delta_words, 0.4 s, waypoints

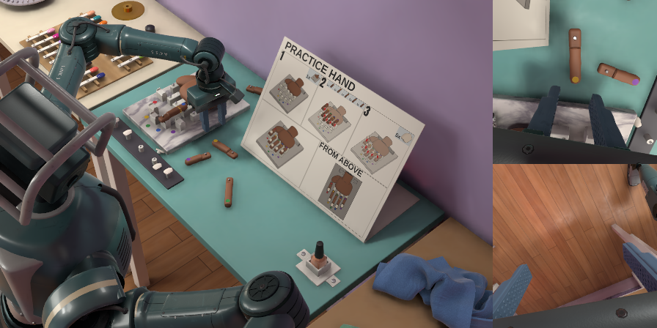R -110 1094 304, 0 100 0, -41 0 91, 110. L -116 1187 1304, -1 100 1, -83 -1 -56, 36. Base. Camera 2045, -2 72 70, 100 3 0

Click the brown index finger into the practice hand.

R right 0 L right 15 down 27 near 16 ccw 12 tipright 1 B500500500
